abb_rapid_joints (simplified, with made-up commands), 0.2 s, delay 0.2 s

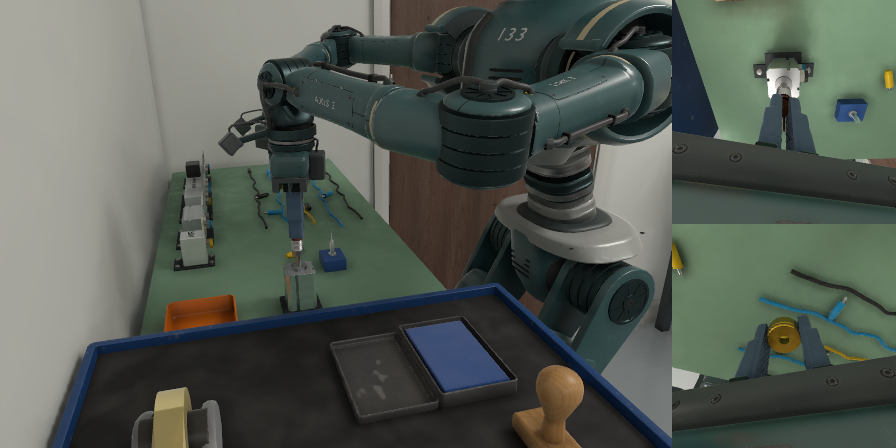R joints 94 58 -101 111 -92 83 -158, 426 -257 98, 0 -2 -100, 52 -85 1, 31. L joints 84 27 -81 95 85 -96 50, 469 82 134, 0 0 -100, -30 -95 0, 6. Torso joints 414. Base. Camera 602 791 424, -24 -90 -37, -96 27 -3
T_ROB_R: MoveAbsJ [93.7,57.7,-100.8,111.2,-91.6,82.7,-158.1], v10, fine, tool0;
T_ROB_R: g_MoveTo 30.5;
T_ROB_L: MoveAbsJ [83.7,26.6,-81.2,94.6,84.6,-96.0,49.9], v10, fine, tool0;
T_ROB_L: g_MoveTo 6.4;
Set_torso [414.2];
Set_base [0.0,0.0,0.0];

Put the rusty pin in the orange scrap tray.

T_ROB_R: g_MoveTo 0.0;
T_ROB_L: MoveAbsJ [85.7,26.4,-79.7,93.7,86.2,-97.9,49.3], v150, fine, tool0;
T_ROB_L: g_MoveTo 0.0;
Set_base [-0.1,-0.2,0.0];
